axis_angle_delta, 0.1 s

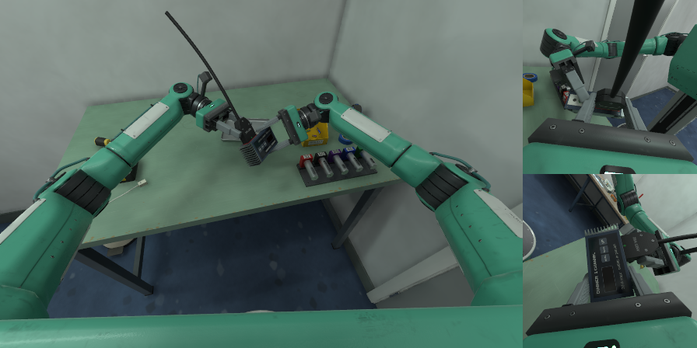R 644 -27 158, -31 89 -33, 40 44 80, 65. L 630 40 213, -50 -85 -17, -87 48 14, 49. Camera 135 -2 603, 64 -2 -77, -2 -100 0

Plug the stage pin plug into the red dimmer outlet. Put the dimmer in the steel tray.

right position: 0.4 0.4 1.1; rotation: 0.66 0.51 -0.55 4.1; gripper: 5.5
left position: 0.4 -0.1 0.4; rotation: 0.68 0.57 -0.46 2.3; gripper: 3.9
